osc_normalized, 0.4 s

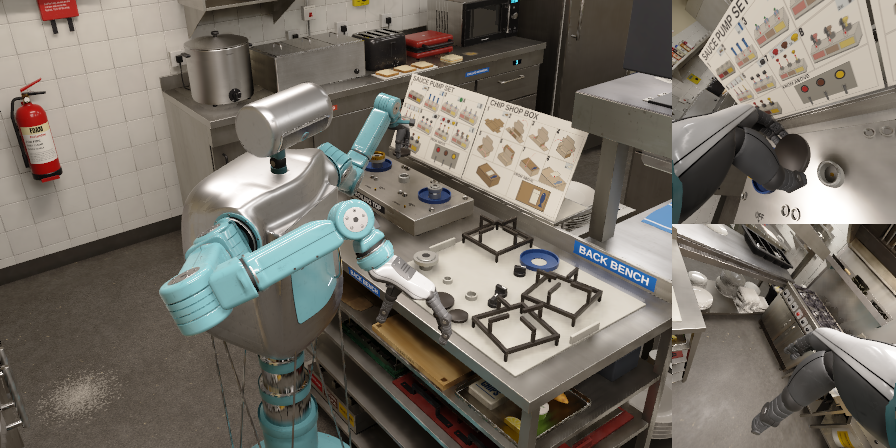R 492 -282 319, 0 0 -100, 100 0 0, 96, tips 15 -12 123, 21 106 124, 4 106 125. L 27 808 173, 0 0 -100, 9 -100 0, 56, tips 15 -11 125, 21 -82 125, 4 -81 125. Base. Camera 817 -1127 1006, -43 77 -47, 89 46 -5

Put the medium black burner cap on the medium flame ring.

[0.000, 0.000, 0.000, 0.000, 0.000, 0.000, -1.00, 0.000, 0.000, 0.000, 0.000, 0.000, 0.000, 0.000, 0.000, 0.000, -0.489, 0.239, -0.079, 0.003, -0.005, 0.430, 0.14, 0.000, 0.000, 0.000, 0.000, 0.000, 0.000, 0.000, 0.000, 0.000, 0.000, 0.000, 0.000]
